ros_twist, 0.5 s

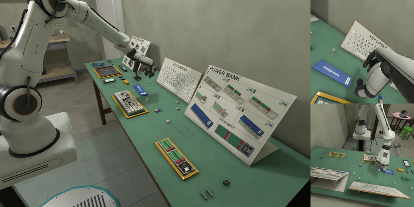R 685 320 119, 1 -1 -100, 99 -11 1, 30, tips 23 30 157, 23 102 158, 9 61 105, -14 57 94, -30 55 85. Base. Camera 235 -671 557, 40 77 -50, 88 -48 -3

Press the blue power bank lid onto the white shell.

twist: {linear: {x: -0.012, y: 0.173, z: -0.112}, angular: {x: 0.00, y: 0.00, z: 0.00}}
gripper: {position: 0.029}
thumb: {thumb_x: 0.000, thumb_y: 0.000, thumb_z: 0.000}
index: {index_x: 0.000, index_y: 0.000, index_z: 0.000}
middle: {middle_x: 0.000, middle_y: 0.000, middle_z: 0.000}
ring: {ring_x: 0.000, ring_y: 0.000, ring_z: 0.000}
little: {little_x: 0.000, little_y: 0.000, little_z: 0.000}
cmd_vel: {linear: {x: 0.000, y: 0.000}, angular: {z: 0.000}}
